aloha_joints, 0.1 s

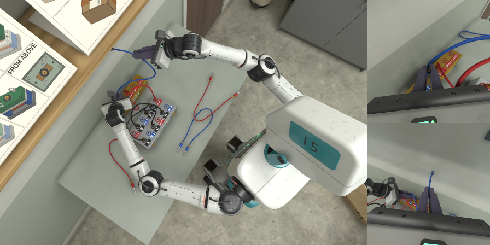R joints 108 -7 -71 39 -105 58 15, 714 132 378, 70 49 -53, 57 -82 0, 5. L joints 81 39 -67 57 -98 57 -9, 755 292 124, 64 -28 -72, -39 -92 1, 13. Torso joints 324. Base. Camera 255 284 1085, 17 -15 -97, -66 -75 0
[1.417, 0.686, -1.167, 1.001, -1.716, 0.997, -0.162, 0.10, 1.886, -0.120, -1.236, 0.684, -1.840, 1.008, 0.262, 0.04, 0.324, 0.000, 0.000, 0.000]

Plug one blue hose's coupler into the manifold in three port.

[1.396, 0.680, -1.168, 0.988, -1.717, 0.973, -0.173, 0.00, 1.886, -0.118, -1.236, 0.686, -1.840, 1.007, 0.263, 0.00, 0.324, 0.000, 0.000, 0.000]
